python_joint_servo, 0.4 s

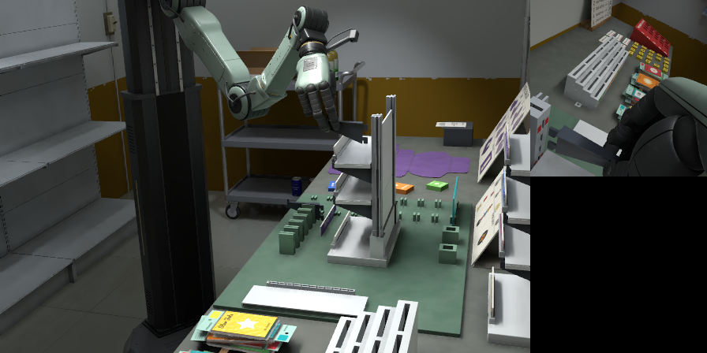R joints -4 41 96 -25 -104 49, 769 -14 357, 19 14 -97, 60 -80 0, 0, tips 20 46 148, 31 64 149, 7 63 150, -13 51 67. Torso joints 717. Base. Camera 1916 -996 705, -79 54 -30, 58 81 -5
arm.servo_j([-0.074, 0.723, 1.670, -0.432, -1.812, 0.848])
arm.gripper.move(0.000)
arm.move_thumb(0.020, 0.046, 0.148)
arm.move_index(0.031, 0.064, 0.149)
arm.move_middle(0.007, 0.063, 0.150)
arm.move_ring(-0.013, 0.051, 0.067)
torso.move(0.717)
base.move(0.000, 0.000, 0.000)

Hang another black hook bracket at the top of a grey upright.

arm.servo_j([-0.068, 0.716, 1.674, -0.406, -1.789, 0.856])
arm.move_thumb(0.021, 0.058, 0.144)
arm.move_index(0.029, 0.057, 0.147)
arm.move_middle(0.007, 0.056, 0.146)
base.move(0.000, 0.000, 0.001)
